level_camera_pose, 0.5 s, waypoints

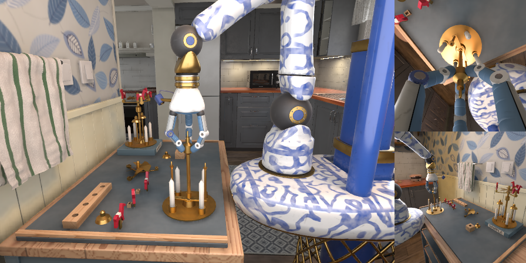R -26 186 579, -1 100 0, 88 1 47, 18, tips 0 -17 146, 15 9 146, -15 8 146. Camera 1191, 0 25 97, 100 1 0
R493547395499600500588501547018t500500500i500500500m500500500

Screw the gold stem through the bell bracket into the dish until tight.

R493546395499600500567501575023t500497500i502502501m499501500
